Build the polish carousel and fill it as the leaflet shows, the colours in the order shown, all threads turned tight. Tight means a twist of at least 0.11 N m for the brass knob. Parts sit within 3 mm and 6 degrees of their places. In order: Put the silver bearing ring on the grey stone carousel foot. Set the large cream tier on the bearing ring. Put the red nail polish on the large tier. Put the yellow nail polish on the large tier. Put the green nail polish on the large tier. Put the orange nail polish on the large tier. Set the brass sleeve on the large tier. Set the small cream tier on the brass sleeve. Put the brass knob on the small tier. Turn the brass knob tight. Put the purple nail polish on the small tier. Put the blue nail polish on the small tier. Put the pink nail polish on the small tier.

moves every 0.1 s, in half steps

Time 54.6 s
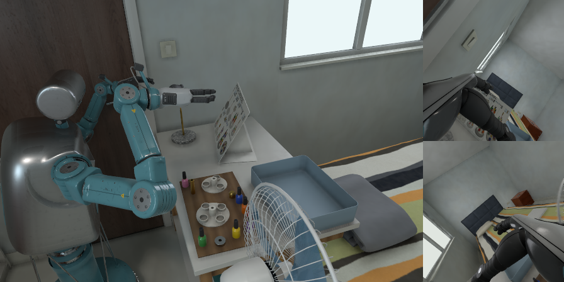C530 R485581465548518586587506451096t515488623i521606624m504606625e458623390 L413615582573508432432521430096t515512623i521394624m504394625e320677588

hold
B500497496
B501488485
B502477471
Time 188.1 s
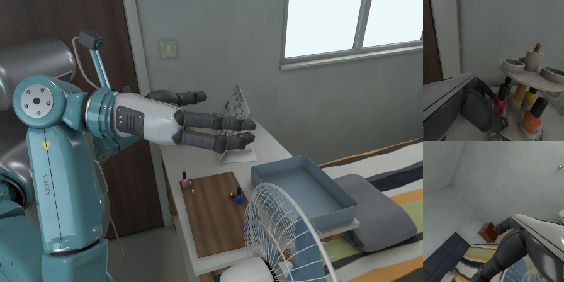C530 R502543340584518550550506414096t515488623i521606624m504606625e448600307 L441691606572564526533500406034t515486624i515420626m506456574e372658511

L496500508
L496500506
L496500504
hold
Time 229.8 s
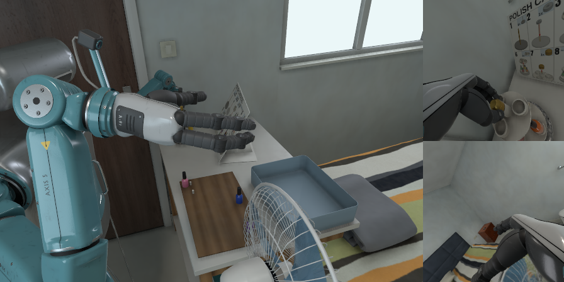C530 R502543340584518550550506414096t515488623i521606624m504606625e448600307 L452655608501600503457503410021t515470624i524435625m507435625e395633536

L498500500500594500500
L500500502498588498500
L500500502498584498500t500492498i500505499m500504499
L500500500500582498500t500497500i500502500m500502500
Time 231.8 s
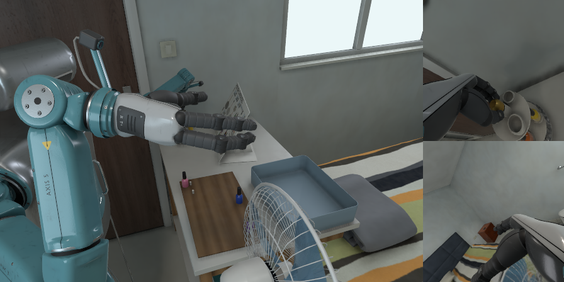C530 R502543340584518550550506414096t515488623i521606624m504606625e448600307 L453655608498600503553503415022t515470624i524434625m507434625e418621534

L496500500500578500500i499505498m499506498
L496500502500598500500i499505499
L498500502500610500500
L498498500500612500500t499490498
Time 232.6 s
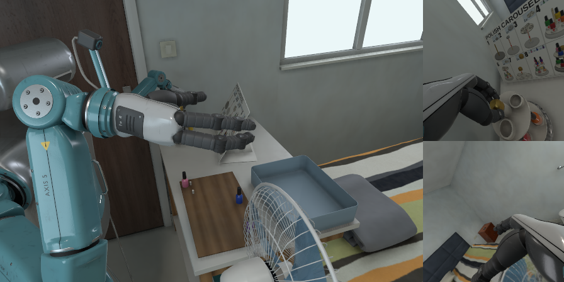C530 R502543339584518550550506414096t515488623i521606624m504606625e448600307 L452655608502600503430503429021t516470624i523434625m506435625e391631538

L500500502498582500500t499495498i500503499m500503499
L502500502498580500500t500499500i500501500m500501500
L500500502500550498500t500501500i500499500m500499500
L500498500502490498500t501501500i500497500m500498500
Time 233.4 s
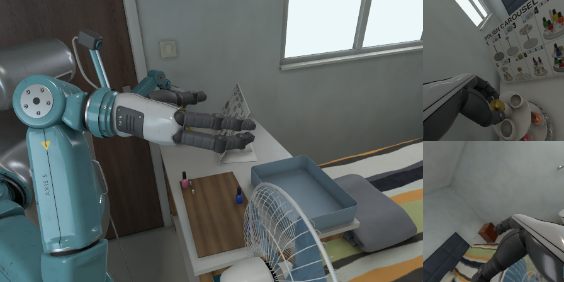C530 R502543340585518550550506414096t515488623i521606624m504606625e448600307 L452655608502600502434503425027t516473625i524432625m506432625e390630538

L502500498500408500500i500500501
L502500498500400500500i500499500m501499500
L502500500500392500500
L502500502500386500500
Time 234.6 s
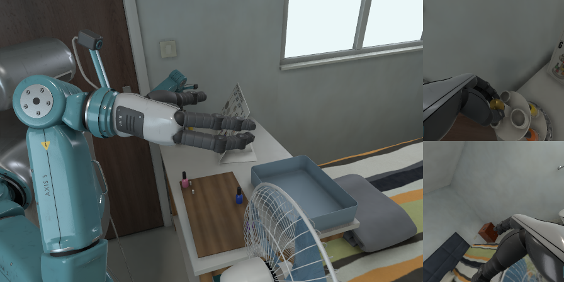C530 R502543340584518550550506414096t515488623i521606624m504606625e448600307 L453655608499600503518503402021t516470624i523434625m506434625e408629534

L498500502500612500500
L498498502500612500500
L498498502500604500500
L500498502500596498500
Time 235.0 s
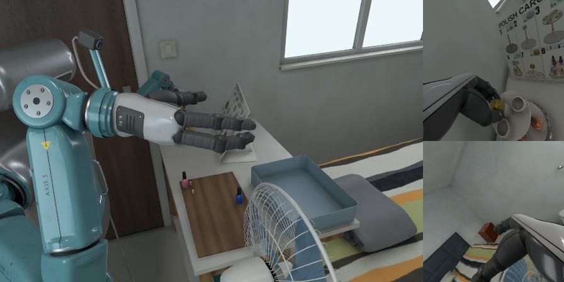C530 R502543340584518550550506414096t515488623i521606624m504606625e448600307 L452655608501600503443503418021t516470624i524435625m507435625e393633536

L500498502498588498500
L500498502498584498500t500491498i499504499
L500498500500582500500t500496499i500502499m500502499
L502498500500576500500t500501500i500499500m500499500
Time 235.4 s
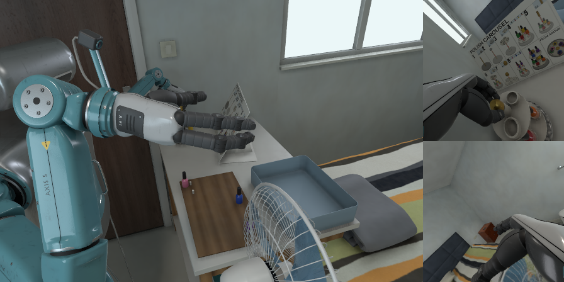C530 R502543340584518550550506414096t515488623i521606624m504606625e448600307 L452655608503600501407503465022t516471624i524435625m506435625e392624541

L500498500500526500500
L498498500500466498500t500501500i500497500m500498500
L500502498500432500500t500501500m500497500
L500500498500420500500m500498500
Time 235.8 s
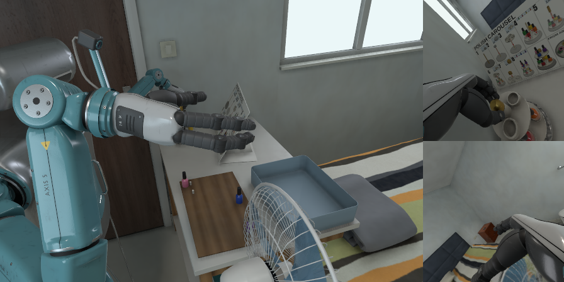C530 R501543340585518550550506414096t515488623i521606624m504606625e448600307 L452655608503600502417503444027t516473624i524432625m507432625e391626540

L502500500502414500500
L502500500500410500500t500501500
L502500498500404500500t500502500e534518485
L502500498500396500500
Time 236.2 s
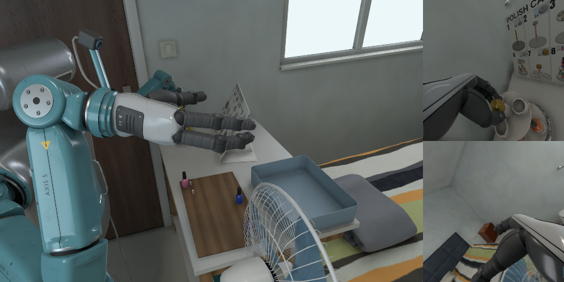C530 R501543340585518550550506414096t515488623i521606624m504606625e448600307 L452655608501600503471503404028t516474624i524432625m507431625e393632537

L502502500500390500500t499501500
L502500502500386500500t499499500m500501500
L502498500502398500500t499495500i500503500m500504500
L502498500500414502500
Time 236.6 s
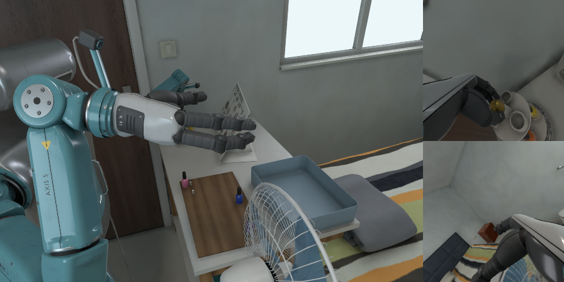C530 R502543340585518550550506414096t515488623i521606624m504606625e448600307 L453655608499600503544503411025t515473624i524433625m507433625e411627535

L500500500500430502500t500497500i500504500m500503500
L500500500500458500500i499499500m500501500
L500500500500484500500t502493498i499501500m500502499
Lt502490497i499503499m500504498
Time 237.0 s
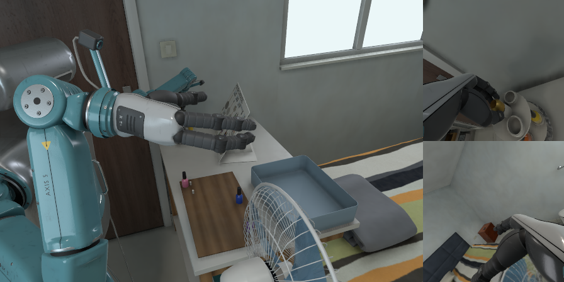C530 R502543340585518550550506414096t515488623i521606624m504606625e448600307 L453655608498600502566503425024t514472624i524433625m507434625e422616533

Lt502493498i500502499m500503499
Lt502492498i500504499m499504499
L500500500500516500500
L500500500500544500500
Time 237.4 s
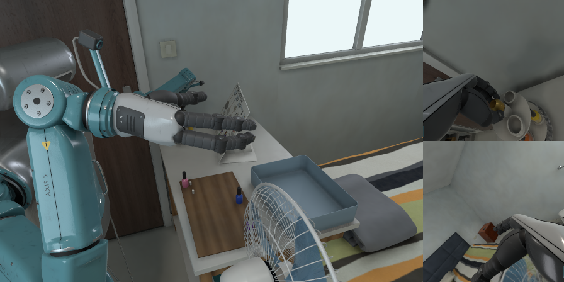C530 R502543340584518550550506414096t515488623i521606624m504606625e448600307 L453655608498600502560503420022t515471624i524434625m506435625e421618533

L498500500500566500500t502491498
L498500500500584500500t501490497i499504499m500504498e414562507
L498500500500602500500t500489497i499505499m500505498
L498500500500612500500
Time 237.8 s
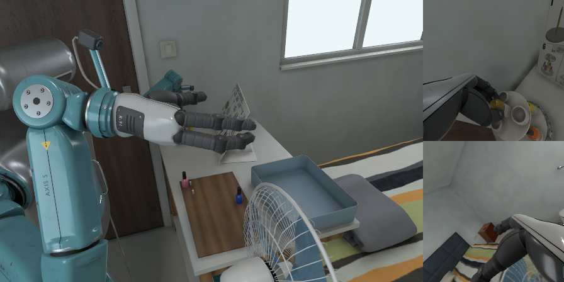C530 R502543339584518550550506414096t515488623i521606624m504606625e448600307 L452655608499600503499503400021t516470624i524434625m506435625e403631535

L498500502500612500500
L498500502500604498500t499490498
L498500502500596498500
L500500502498590500500
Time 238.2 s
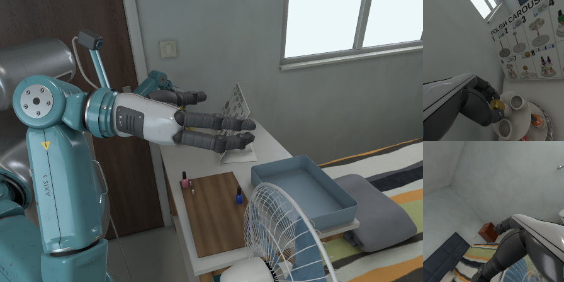C530 R502543340584518550550506414096t515488623i521606624m504606625e448600307 L452655608502600503432503427021t516470624i524434625m506435625e391632537

L500500502498584500500t499491498i499504499m501504499
L500500500500580498500t500496499i500502500m500502500
L500500500500576500500t501500500i500499500m499500500
L500500500500534500500t500501500i500499500m500499500
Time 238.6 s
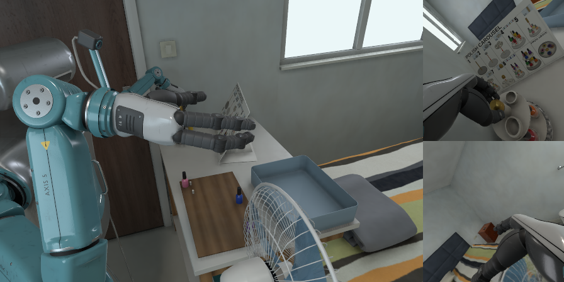C530 R501543340585518550550506414096t515488623i521606624m504606625e448600307 L452655608503600501404503473023t516472624i524434625m505435625e393621542

L500500500500474500500t500501500i500498500m500498500
L500500498500434500500t499502500i500497500m500497500
L500500498500420500500i500499500
L500500500502414500500
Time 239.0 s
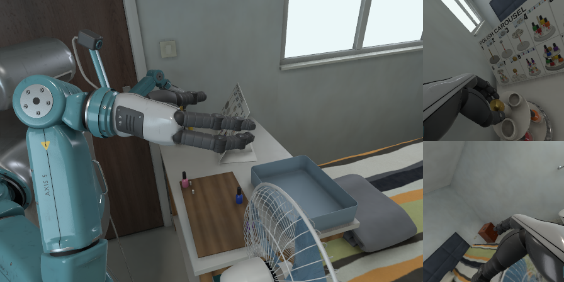C530 R502543340585518550550506414096t515488623i521606624m504606625e448600307 L452655608502600502426503433027t515474625i524432625m505432625e390628539

L502500500502410500500t500502500
L502500500500404498500i500499500m501500500e532518487
L502500500500398498500
L504500500500390500500
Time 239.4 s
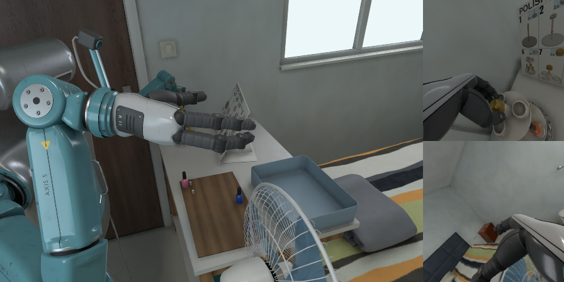C530 R502543340585518550550506414096t515488623i521606624m504606625e448600307 L452655608501600503478503403029t515475624i524431625m506431625e395632536

L502500500500386500500t500498500i500501500m500501500
L502498500500396500500t500495500i500504500m500505500
L502500500500414502500i500504500
L500500500500430502500t500498500i500501500m500501500
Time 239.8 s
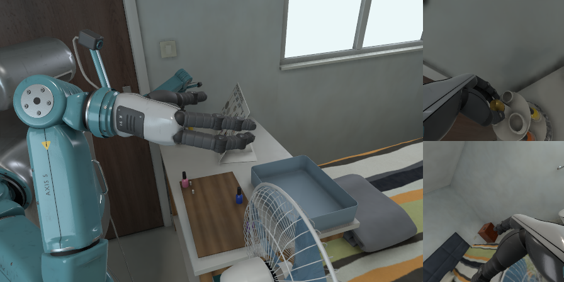C530 R502543340585518550550506414096t515488623i521606624m504606625e448600307 L453655608498600503555503416024t515473625i524434625m506434626e414623535

L500500500500480502500t501494499i499501500m500501499
L500500498500536500500t501490497i499503499m500504498e466540499
L496500500500570500500t501489497i499505499m500506498
L496500500500592500500t501489497i500507498m500507498
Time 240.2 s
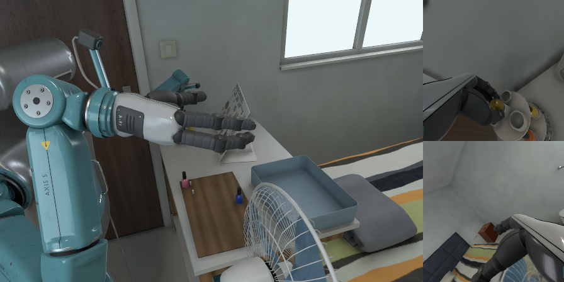C530 R502543340584518550550506414096t515488623i521606624m504606625e448600307 L453655608499600503538503408022t516470624i523434625m506434625e412627534

L498500500500608500500t500489497
L498500500500612500500
L498500502500608500500i499505499
L498500502500602500500
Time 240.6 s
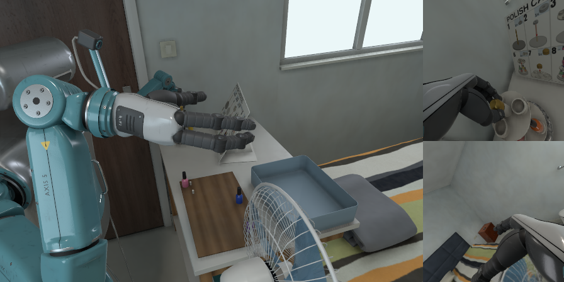C530 R502543340584518550550506414096t515488623i521606624m504606625e448600307 L452655608501600503454503411021t516470624i524435625m506435625e394633536

L498498502500594498500
L500500502498588498500
L500500502498584498500t499493498i499504499m500504498
L500500500500580500500t500498500i500501500m500501500
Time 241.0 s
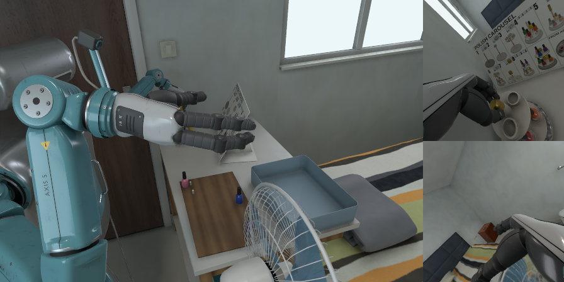C530 R502543340584518550550506414096t515488623i521606624m504606625e448600307 L452655608503600502410503456021t516471624i524434625m506435625e391626540

L500500500500570500500t500501500i500499500m500499500
L500498500500542500500t500501500i500498500m500498500
L500498500500516498500t500501500i500497500m500498500
Lt500502500m500498500
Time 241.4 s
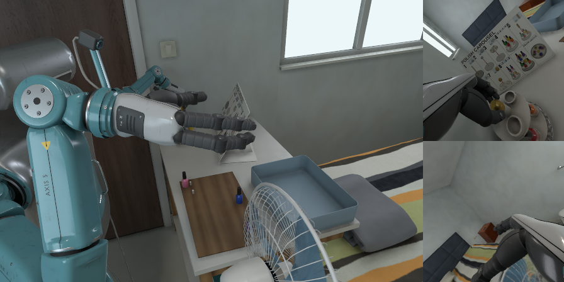C530 R502543340585518550550506414096t515488623i521606624m504606625e448600307 L452655608504600501402504481026t517473625i524432625m506433625e395617543

Li500499500
hold
L500502500500480502500t499501500m500499500
L500502500500450502500t499501500
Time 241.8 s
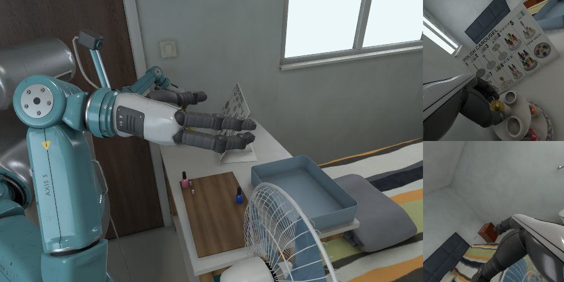C530 R502543340585518550550506414096t515488623i521606624m504606625e448600307 L452655608503600501403504475028t516474624i524431625m506431625e394619543

L498500500500430500500t499501500e472566478
L500500500500420498500
L502500498500416498500
L502500498500412500500
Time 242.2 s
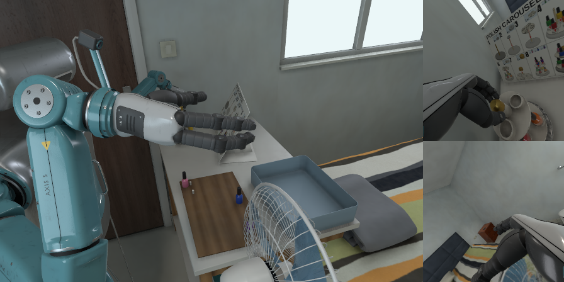C530 R502543340584518550550506414096t515488623i521606624m504606625e448600307 L452655608502600503436503423029t516475624i524431625m506431625e390630538

L502500498500406500500
L502500500500398500500
L502500500500390500500
L502500502500386500500t499499500m500501500
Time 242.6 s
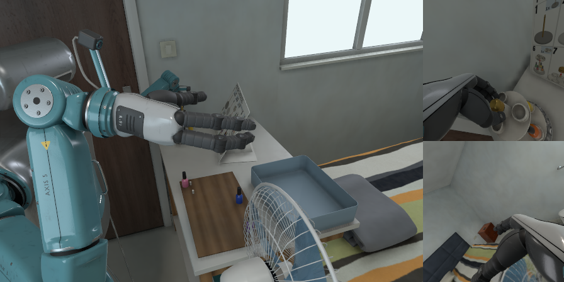C530 R502543340585518550550506414096t515488623i521606624m504606625e448600307 L452655608500600503496503400029t516475624i524431625m506431625e399631536

L502498502500394500500t499498500i500502500m500503500
L502498500500412502500t500495499m500502499
L500500500500426502500t500497500i500502500m500503500
L500500500500474500500m500501500
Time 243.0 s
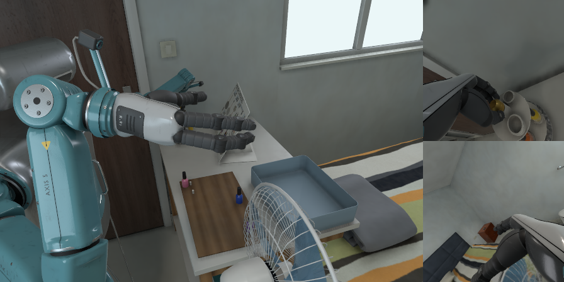C530 R502543339585518550550506414096t515488623i521606624m504606625e448600307 L453655608498600502561503421024t515472624i524433625m506433625e419620534

L500500498500532500500t501495499i499502499m500503499e470538497
L496502500500568500500
L496502500500590500500t500494499i500503500m500504499
L498500500500606500500i500503500
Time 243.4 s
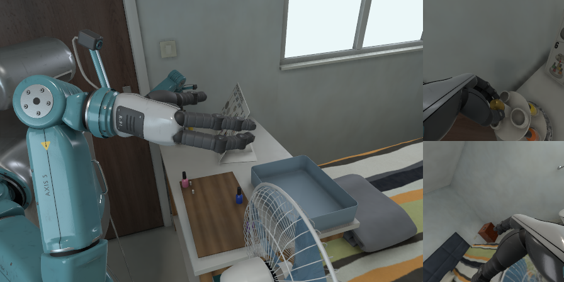C530 R502543339584518550550506414096t515488623i521606624m504606625e448600307 L453655608499600503514503401022t516471624i524434625m506434625e408630534

L498500500500612500500
L498500502500610500500
L498500502500602500500t497495498
L500500500500596498500
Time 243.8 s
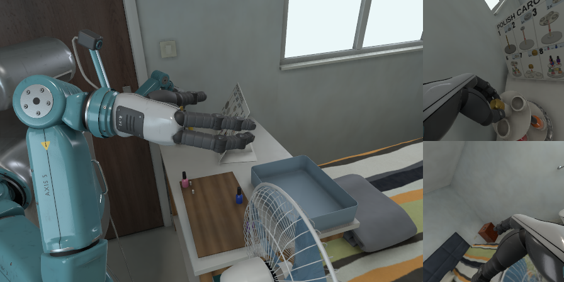C530 R502543340584518550550506414096t515488623i521606624m504606625e448600307 L452655608501600503441503419022t517471624i524434625m506435625e393633536

L500500500500588498500t496496498m500501499
L500500500500584500500t497498500i500502500m500501500
L500500502500582500500t499499500i500500499m500501500
L500498502500568500500t502500500i500499500m500501500
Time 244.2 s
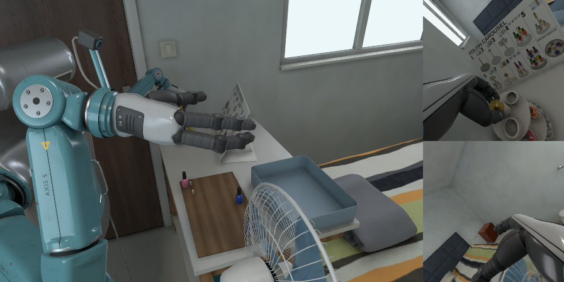C530 R502543340584518550550506414096t515488623i521606624m504606625e448600307 L452655608503600501406503467023t517472624i524434625m506434625e393624541

L500498500500514500500t501500500i500498500m500499500
L498500500500458500500t500501500i500497501m500498500
L498502498500428500500t499501500i500497500m500497500
L500500500500420498500e490554476
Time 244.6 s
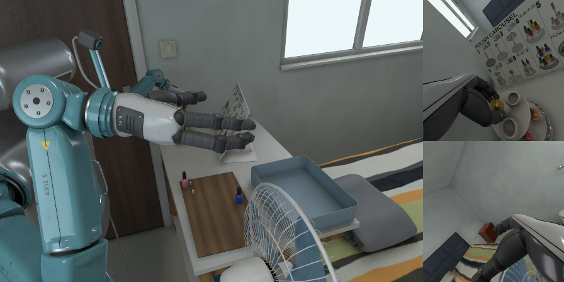C530 R501543340585518550550506414096t515488623i521606624m504606625e448600307 L452655608502600502419503441027t517473624i524431626m506432625e391627540

L502500500500414500500t500501500
L502500498500410500500t499502500
L502500498500402500500
L502500500500394500500t498501500
